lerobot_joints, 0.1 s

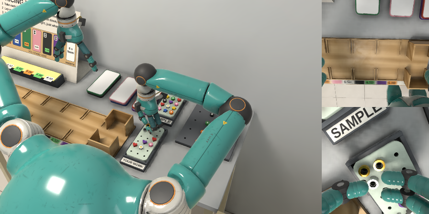R joints 132 46 -73 109 -77 94 29, 434 -2 42, 0 -1 -100, -44 -90 1, 14, tips 0 -17 129, 12 15 130, -12 14 130. L joints 159 88 -81 104 -55 115 -33, 427 266 245, 0 0 -100, 0 -100 0, 126, tips 0 75 145, 12 -74 147, -12 -74 147. Torso joints 258. Base. Camera -287 -416 928, 65 33 -69, 45 -89 0
{"right_j1.pos": 132.0, "right_j2.pos": 46.2, "right_j3.pos": -72.7, "right_j4.pos": 108.9, "right_j5.pos": -76.5, "right_j6.pos": 93.8, "right_j7.pos": 28.8, "right_grip.pos": 11, "right_thumb_x.pos": 0.0, "right_thumb_y.pos": -16.6, "right_thumb_z.pos": 129.4, "right_index_x.pos": 11.5, "right_index_y.pos": 14.8, "right_index_z.pos": 130.4, "right_middle_x.pos": -11.5, "right_middle_y.pos": 14.0, "right_middle_z.pos": 130.3, "left_j1.pos": 159.0, "left_j2.pos": 87.6, "left_j3.pos": -81.2, "left_j4.pos": 103.5, "left_j5.pos": -55.3, "left_j6.pos": 114.9, "left_j7.pos": -32.7, "left_grip.pos": 100, "left_thumb_x.pos": 0.0, "left_thumb_y.pos": 75.1, "left_thumb_z.pos": 145.4, "left_index_x.pos": 11.5, "left_index_y.pos": -74.1, "left_index_z.pos": 146.5, "left_middle_x.pos": -11.5, "left_middle_y.pos": -74.1, "left_middle_z.pos": 146.5, "t1.pos": 257.7, "forward.pos": 0.0, "left.pos": 0.0, "turn_left.pos": 0.0}

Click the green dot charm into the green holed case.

{"right_j1.pos": 131.2, "right_j2.pos": 51.2, "right_j3.pos": -71.7, "right_j4.pos": 106.3, "right_j5.pos": -76.1, "right_j6.pos": 97.3, "right_j7.pos": 12.1, "right_grip.pos": 13, "right_thumb_x.pos": 0.0, "right_thumb_y.pos": -17.6, "right_thumb_z.pos": 129.3, "right_index_x.pos": 11.5, "right_index_y.pos": 16.4, "right_index_z.pos": 130.3, "right_middle_x.pos": -11.5, "right_middle_y.pos": 16.1, "right_middle_z.pos": 130.2, "left_j1.pos": 159.0, "left_j2.pos": 87.5, "left_j3.pos": -81.2, "left_j4.pos": 103.5, "left_j5.pos": -55.3, "left_j6.pos": 114.9, "left_j7.pos": -32.7, "left_grip.pos": 100, "left_thumb_x.pos": 0.0, "left_thumb_y.pos": 75.1, "left_thumb_z.pos": 145.4, "left_index_x.pos": 11.5, "left_index_y.pos": -74.1, "left_index_z.pos": 146.5, "left_middle_x.pos": -11.5, "left_middle_y.pos": -74.1, "left_middle_z.pos": 146.5, "t1.pos": 257.4, "forward.pos": -0.2, "left.pos": 0.0, "turn_left.pos": 0.0}
